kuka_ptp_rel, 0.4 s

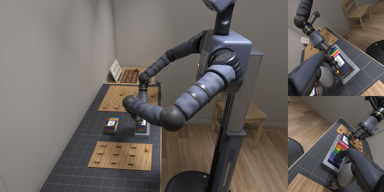R joints 46 48 -76 100 86 -46 -49, 424 -122 53, 1 2 -100, 4 100 2, 68, tips 15 5 124, 24 88 125, 6 88 125, -10 41 66, -22 39 59. L joints 60 38 -85 93 -82 54 120, 451 72 94, 0 -1 -100, 21 98 -1, 21, tips 15 -29 125, 24 -65 125, 6 -65 125, -10 -40 66, -21 -39 59. Torso joints 876. Base. Camera 390 1066 802, 3 -88 -47, -100 -3 0

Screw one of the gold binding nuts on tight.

R: GRIP(69.5)
R: SET_middle({middle_x 1.4, middle_y -0.2, middle_z 0.7})
L: PTP_REL {A1 -0.10, A2 0.21, A3 -0.03, A4 0.21, A5 -0.05, A6 -0.09, A7 -0.02}
L: GRIP(20.5)
